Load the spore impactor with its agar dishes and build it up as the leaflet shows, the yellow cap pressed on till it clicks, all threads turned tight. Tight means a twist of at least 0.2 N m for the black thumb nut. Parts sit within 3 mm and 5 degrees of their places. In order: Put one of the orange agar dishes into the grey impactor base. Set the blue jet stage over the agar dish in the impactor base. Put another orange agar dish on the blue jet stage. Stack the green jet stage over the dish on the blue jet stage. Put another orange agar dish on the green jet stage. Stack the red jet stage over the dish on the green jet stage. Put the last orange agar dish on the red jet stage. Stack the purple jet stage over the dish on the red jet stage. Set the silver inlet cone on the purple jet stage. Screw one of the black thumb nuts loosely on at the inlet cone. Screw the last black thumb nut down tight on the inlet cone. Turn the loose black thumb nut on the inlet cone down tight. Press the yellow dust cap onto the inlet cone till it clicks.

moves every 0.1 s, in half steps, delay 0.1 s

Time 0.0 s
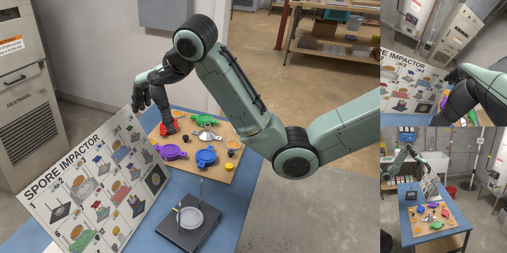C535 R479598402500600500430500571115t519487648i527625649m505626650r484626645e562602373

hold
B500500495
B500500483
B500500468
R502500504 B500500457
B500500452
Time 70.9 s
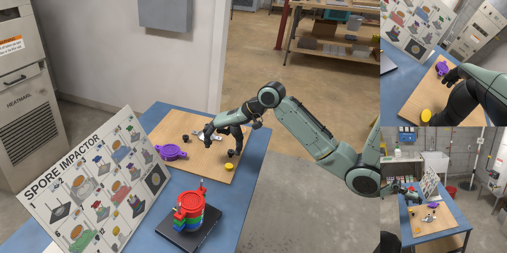C535 R535655446499600499409500542089t520502649i531610650m509610650r486548580e626633389

R541512597502508498500
R543512597502508500500
R544512595502508500500
R544512595502508498500
R543512597502508498500
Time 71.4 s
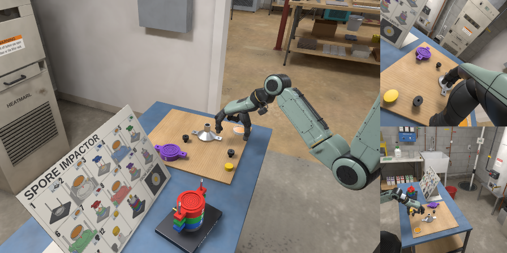C535 R547659473499600499413500549089t520502649i531610650m509610650r486548580e621633395

R542512595502508498500
R542510593502508498500
R537510579500508500500
R527510561500506500500
R516514536
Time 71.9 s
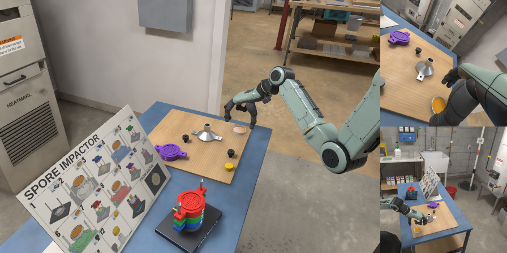C535 R558662497499600499416500555089t520502649i531610650m509610650r486548580e617631408

R507516513
R502512502
hold
hold
R498510498t500502500i500499500m500498500
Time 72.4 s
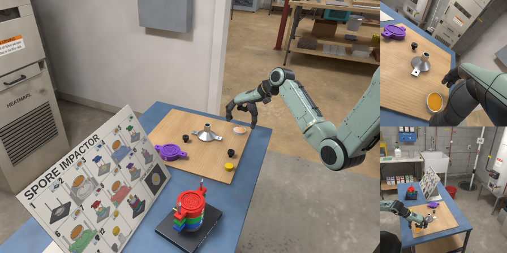C535 R559664500500600500417500555089t520502649i531610650m509610650r486548580e617631410

R498520498t500505500i500495500m500495500
R500528498t500509500i500492500m500492500
R500532498t500505500i500490500m500495500
R500530500t500505500i500496500m500495500
R500522500t500504500i500496500m500495500
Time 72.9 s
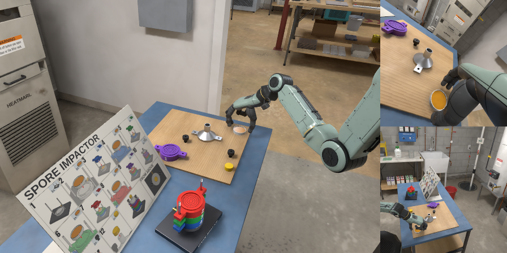C535 R559671500500600500417500555074t520509649i530601650m509603650r486548580e617631409

R500512500t500499500i501500500m499500500
R500504498t500507500i500495500m500497500r500500499
Rt500501500i500499500m500499500r500500501
Rt500505500i500498500m500497500r500500499
Rt499500500i500498500r500500501
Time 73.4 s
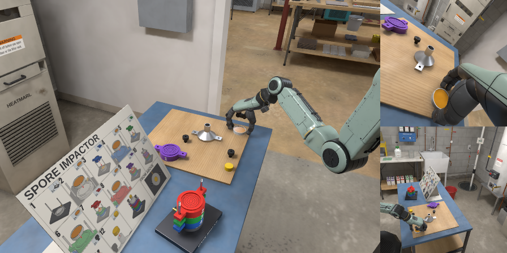C535 R559673500500600500417500555064t520515649i531597650m508599650r486548579e617631408

Rt500504500i500495500m500495500
Rt500507500i500492500m500493500
Rt500510500i500495500m500490500
Rt500504500i500495500m500495500
Rt500499500i500499500m500495500
Rt500502499i500498499m500499499r500500499
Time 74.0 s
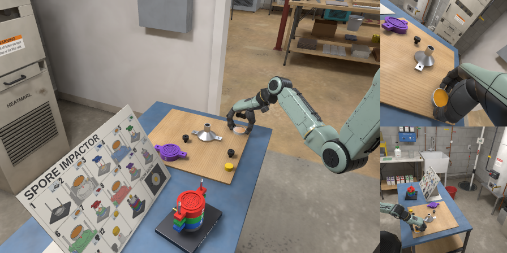C535 R559673500500600500417500555050t520521649i531590650m508590650r486548580e617631408

Rt500507499i500497499m500498499r500500497
Rt501512498i499495499m500497498r500500496
Rt501510499m500497499
R500498500t501510499i499494500m500495499r500500496
R500488498
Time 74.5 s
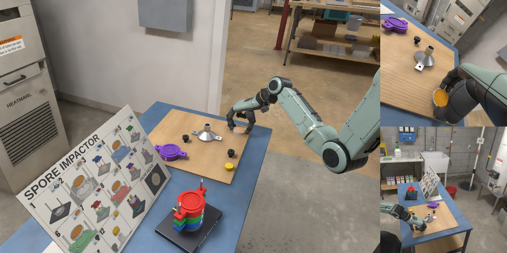C535 R559673500500600500417500555048t520522648i531589650m508590649r486548577e617631408

R497478494t500509499r500500497
R487474474r500501497
R477472451
R468466430500498500500r500501497
R463462415500496500500
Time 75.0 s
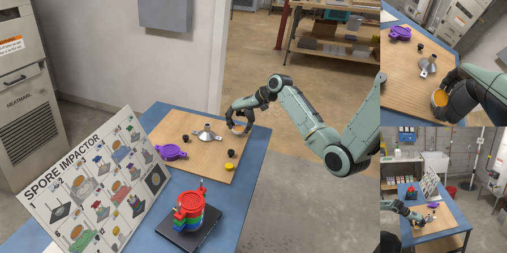C535 R556667492500600500417500555048t520522649i531589650m508589650r486549571e618632405

R462460411r500501497
R460460411500498500500
R458462411498496500500
R458462411r500501499
R459462413498496502500
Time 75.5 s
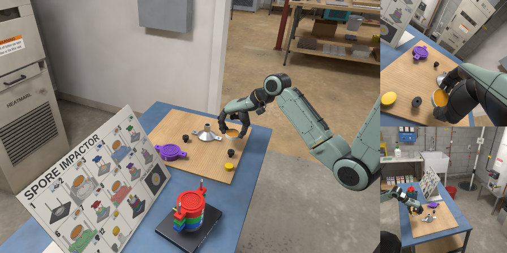C535 R544656467500600501415500553048t520522649i531589650m508589650r486551568e621633394

R460462411
R460462411498498500500
R460462411498496500500
R458464411
R458468409
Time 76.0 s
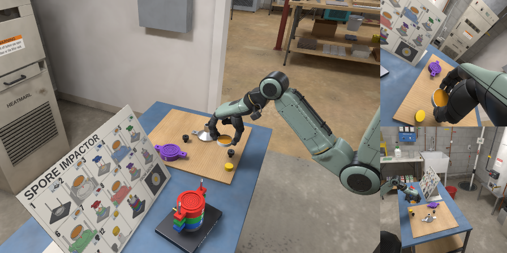C535 R533645443500600501414500551048t519522649i531589650m508589650r486551568e623633391

R458470409498496500500
R458470409
R456472408498496500500
R456474408
R458478407498496502500
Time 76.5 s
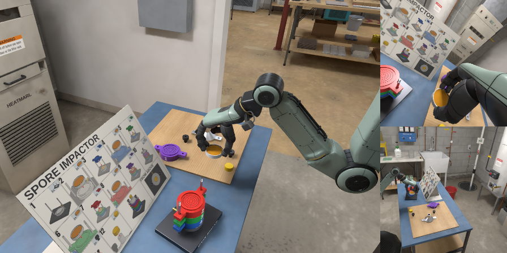C535 R522637417500600501413500549048t520522649i531589650m508589650r486551568e617633392

R458478407
R456482407498496500500
R456486407
R460502411500496500500
R465522422
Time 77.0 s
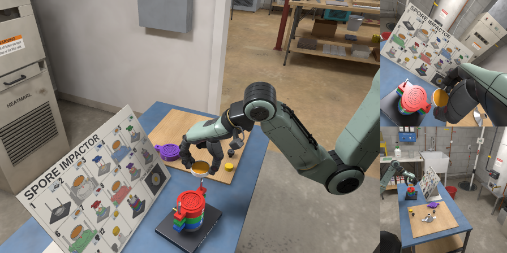C535 R510633392500600501411500546048t520522649i531589650m508589650r486551568e605631389

R476548447
R487566470
R495558489
R500538500
R502518502
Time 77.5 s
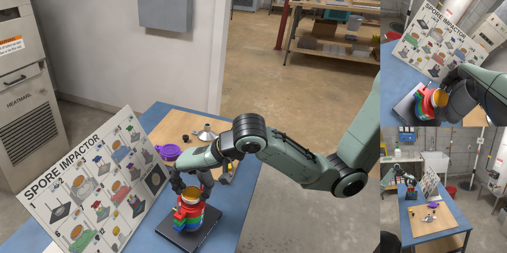C535 R505646381500600501411500545048t519522649i531589650m508589650r486551568e606631386

hold
hold
R500502502494500503500
R500504502491500505500
R502504502
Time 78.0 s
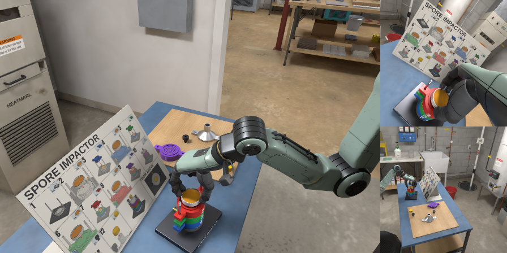C535 R505647381499600498411500545048t519522649i531589650m508589650r486551568e608632387

R500504500498500502500
R500506500
R500508500
R500508500
R500506500
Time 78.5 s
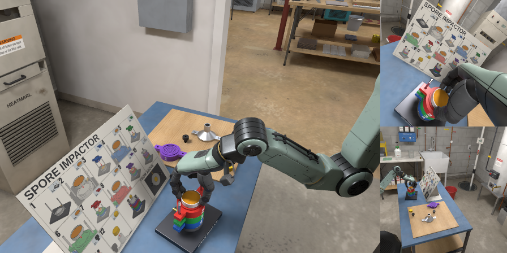C535 R505649381497600496411499545048t519522649i531589650m508589649r486551568e610632388

hold
hold
Rt501505500i500497500m500498500
Rt500501500i500500501m500499500
Rt500499500i500501500m500501500
hold
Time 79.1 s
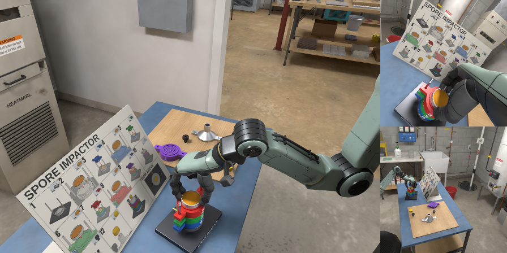C535 R505649381497600496411499545049t520521649i531589651m508589649r486551568e611632388

Rt500499500i500501499m500502500
Ri500502500
Rt500496500i500505500m500507501r500500501
Rt500492500i500509500m500512501r500498505
R500494500t500490500i500511500m500517501r500499506
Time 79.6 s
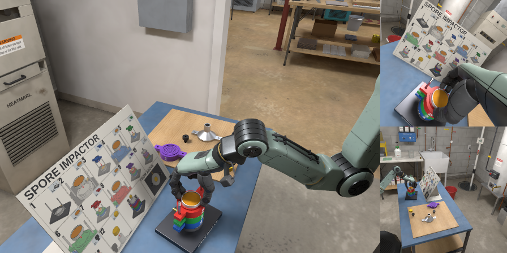C535 R505650381497600496411499545053t519519649i531592650m508591649r486551568e611632388

R500484500t500489500i500512500m500513500r500499506
R500480502t500489500i500511500m500509500r500499506
R503482506t500491500i500509500m500506500r500499506
R514492522500506500500t500495500m500503500r500499504
R524502539500512500500
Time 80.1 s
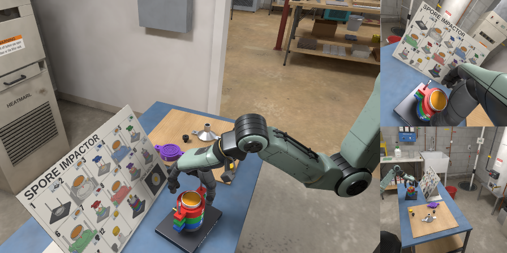C535 R505646382497600496411499545087t519503649i531609650m508610650r486549577e609632388

R535510562502516498500
R539514579502520498500r500500501
R534516590502526500500
R523518595502530500500
R507520595502530498500
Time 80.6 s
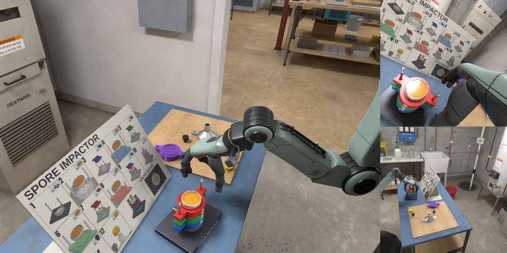C535 R514649400497600497420499560091t519501649i531611650m508611650r486549580e618633390

R489520595502530498500
R473520594502532498500
R462520590502532498500
R448518585502532498500
R441518580504530498500
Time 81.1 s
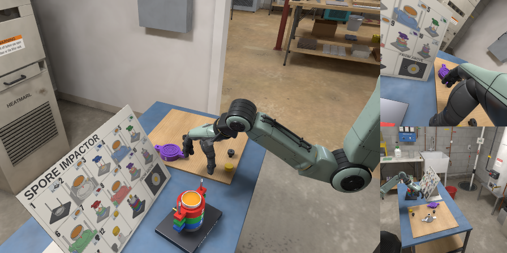C535 R511654425498600498441501581091t519501649i531611650m508611650r486549580e611632393

R437518577504530498500
R435516577502530500500
R435516577502530500500
R439516574502528498500
R447514560502524500500
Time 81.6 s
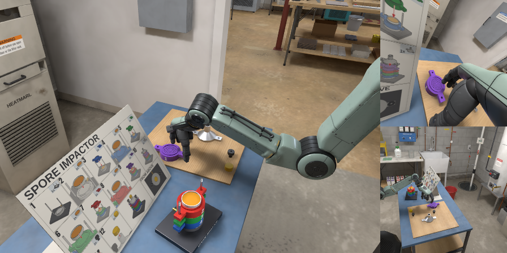C535 R496659445499600499464501593091t519501649i531611650m508611650r486549580e589626400

R459512546502518500500
R477514526502510500500
R491516509
hold
hold
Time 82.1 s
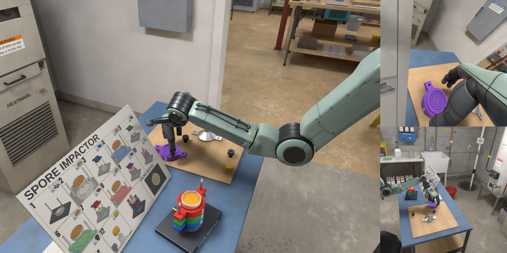C535 R485664458500600500480501598091t519501649i531611650m508611650r486549580e577621405

R498500500
hold
R500502500
R500508500
R500516500
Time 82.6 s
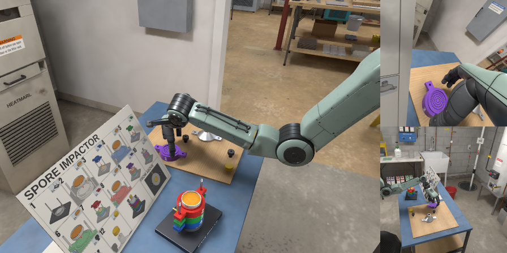C535 R485664458500600500480500598091t519501649i531611650m508611650r486549580e577621404

R500526500
R500534500
R500530500
R500520500
R500510500
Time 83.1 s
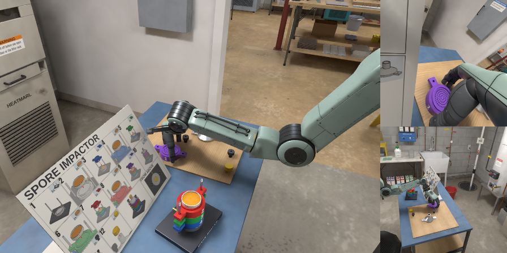C535 R485671458500600500480500598091t519501649i531611650m508611650r486549580e578621404

hold
hold
R500498500
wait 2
Rt500502500i500499500m500497500
Rt500506500i500495500m500493500
Rt500509500i500492500m500490500
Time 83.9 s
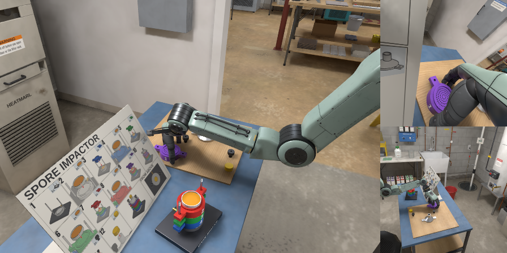C535 R485673458500600500480500598090t519501649i531611650m508610650r486549580e578621404

Rt500511500i500490500m500489500
Rt500510500i500490500m500495500
Rt500503500i500501500
Rt501516500i499497500m500492499r500500497
Rt502528497i499490499m500486497r500500496
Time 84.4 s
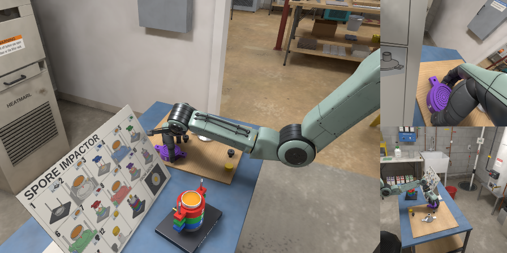C535 R485673458500600500480500598074t519509649i531602650m508602650r486549580e578621404

R500494500t502532496i499487499m500484497
R500482500t501533495i499485499m500481496r500500497
R505462494500498500500i499484499r500500497
R514442485500492500500r500500497
R527434471500484500500r500501497
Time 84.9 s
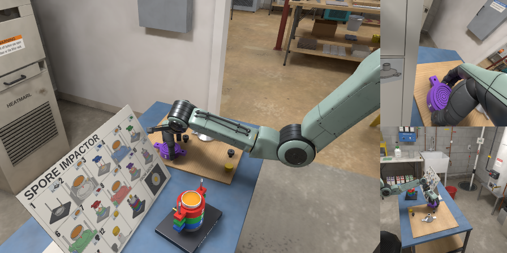C535 R485669457500600500479500598071t520511649i531602650m508602650r486549575e578621404

R539436456500474500500r500501497
R547442443500468500500
R545444437500466498500r500501497
R540448434500464498500
R534454431498464500500
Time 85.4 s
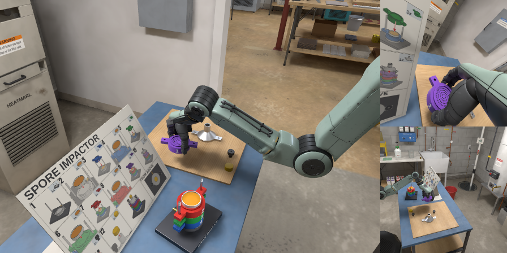C535 R496652445499600501456499590071t520511649i532602650m508602650r486550570e590627399

R530460429498464500500r500501498
R524462430498464498500
R518466428498464498500
R510468427500464498500
R507474424500464498500
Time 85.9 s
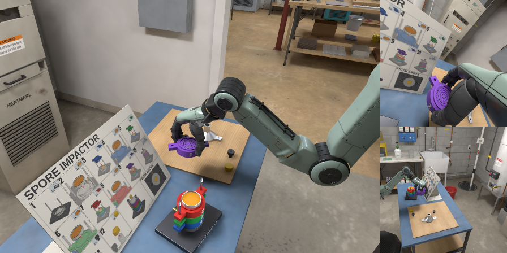C535 R503641426499600501429499570071t520511649i532602650m508602650r486551567e599630395

R505476424498464500500
R503476424498464500500
R503476424498464500500
R501476424498464500500
R501476424498466498500
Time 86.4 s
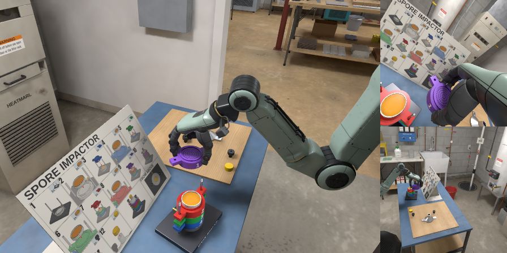C535 R504634405499600501409499542071t520511649i532602650m508602650r486551567e601630392

R503478424498466498500
R503484424498464500500
R501502434498468500500
R501532452498476500500
R501550470498486500500
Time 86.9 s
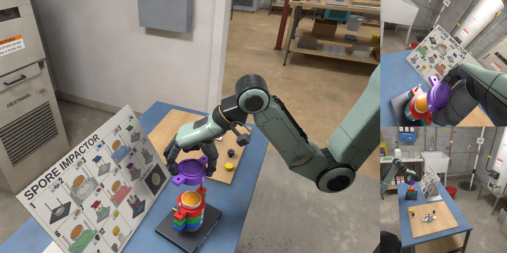C535 R505630385500600501401500511071t520511649i532602650m508602650r486551567e599630389

R499542488
R500526498
hold
R502502500
hold
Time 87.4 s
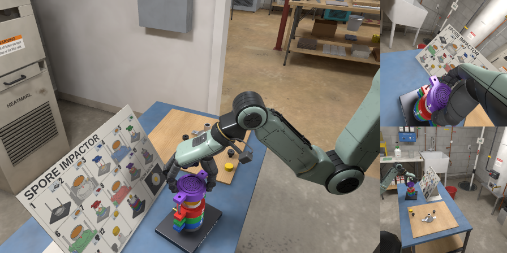C535 R505639381500600500400500505071t520511649i532602650m508602650r486551567e605631389

R500500500
hold
R500502500500498500500
R500504500
R500508500
R500512500
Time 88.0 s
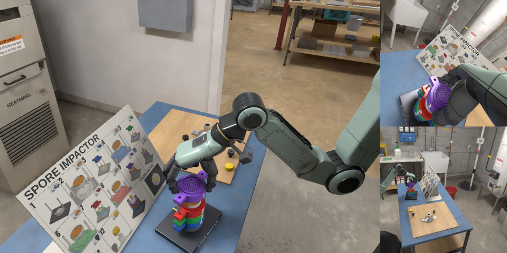C535 R505640381500600500400500504071t520511649i532602650m508602650r486551567e606631389

R500514500
R500512500
R500512500
R502512500
R502510500
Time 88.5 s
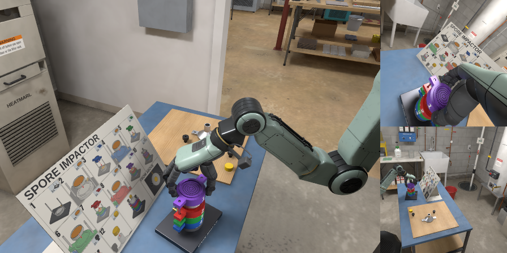C535 R505643381500600500400500504071t520511649i532602650m508602650r486551567e608632389

R500506500
hold
hold
hold
R502508500
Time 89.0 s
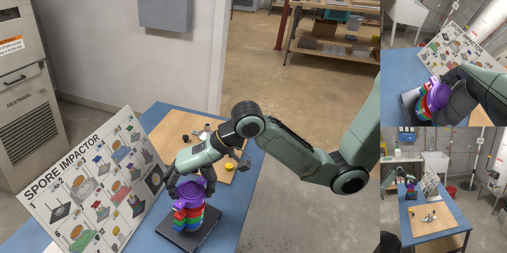C535 R505645381500600500400500504071t520511649i532602650m508602650r486551567e609632389

R502518500
R500522500
R500518500
R500510500
hold
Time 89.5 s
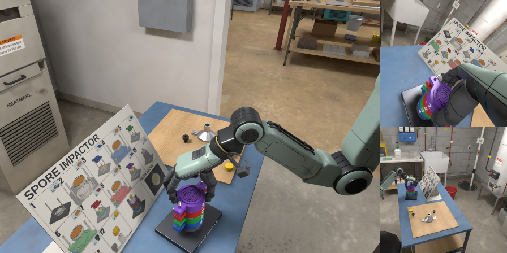C535 R505650381500600500400500504071t520511649i532602650m508602650r486551567e611632390

hold
R500502500t501516499i499492500m500490499
Rt500499500i500499500m500499500
Ri500501500m500501500
Ri500501500
Rt500501500i500501500m500501500
Rt501500500i500501500m500501500
Rt500496500i500505500m500505500r500500501
R500498500t500493500i499509500m500508500r500498506
R500486500i499506500m500506500r500499506
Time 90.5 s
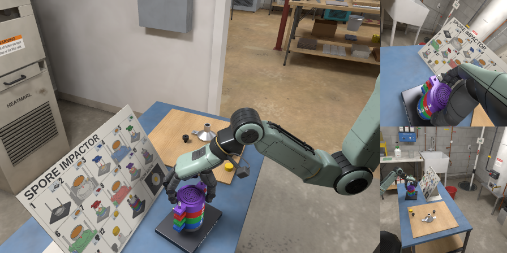C535 R505650381500600500400500504078t520508649i532605650m508605650r486551568e611632390

R502474504t500497500i499502500m500502500r500499506
R504464521500508500500r500499506
R507462543500516500500r500499505
R510478570500526500500r500499504
R512500588500532500500
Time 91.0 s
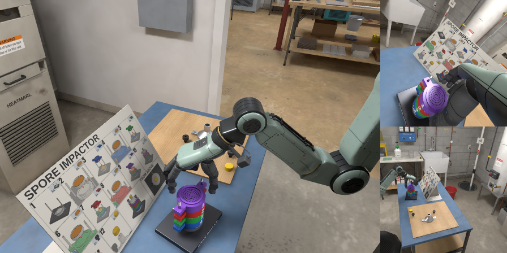C535 R506643386500600500401500510089t520502649i531610650m508610650r486549577e609632390

R516512594502536500500
R515512596502538500500r500500501
R515512596500536498500
R515512596502536498500
R515512596502536500500
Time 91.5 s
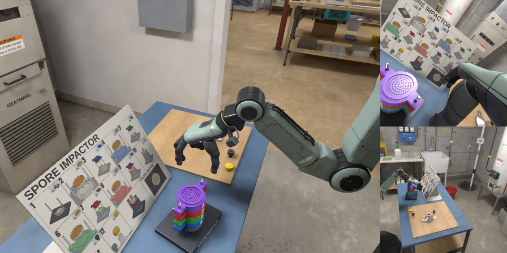C535 R509644408499600499408500539089t520502649i531610650m508610650r486549579e611632392

R515512596502536500500
R515512596502538500500
R515512596502538500500
R515510596502536500500
R513510596502536498500
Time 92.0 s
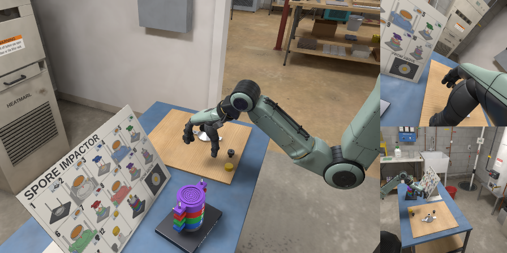C535 R514648437499600499429500571089t520502649i531610650m508610650r486549580e610632395

R515512596502536498500
R515512596502536500500
R515512596502538500500
R513510596502538500500
R513510596502536498500
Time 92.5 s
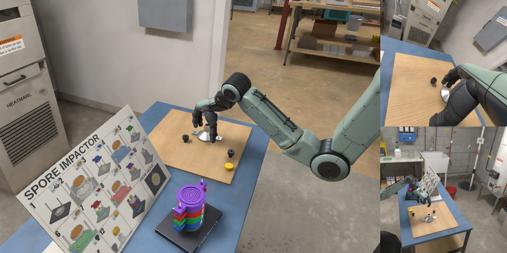C535 R518650461500600499454501589089t520502649i531610650m508610650r486549580e604630402

R514510594502534498500
R511510580502530500500
R509508563502524500500
R506512537502514500500
R502518514502506500500
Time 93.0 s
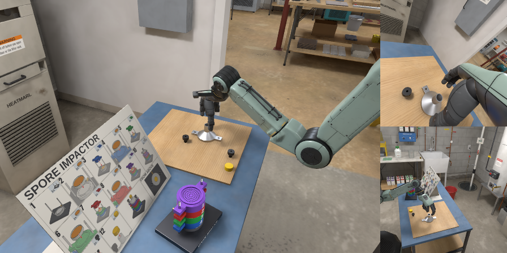C535 R522653487500600499486501599089t520502649i531610650m508610650r486549580e596627411

R500514502
hold
hold
hold
R500508500t500502500i500498500m500497500
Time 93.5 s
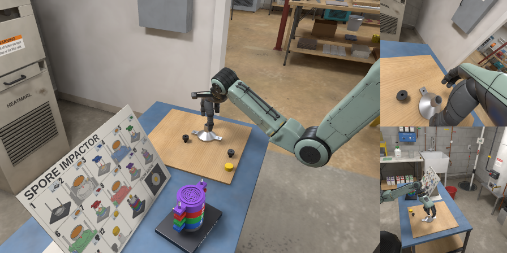C535 R522656489500600500489500599089t520502649i531610650m508610650r486549580e596627411

R500518500t500506500i500495500m500493500
R500526500t500509500i500492500m500490500
R502530500t500511500i500490500m500489500
R502528500t500510500i500490500m500489500
R500520500t500509500i500490500m500489500
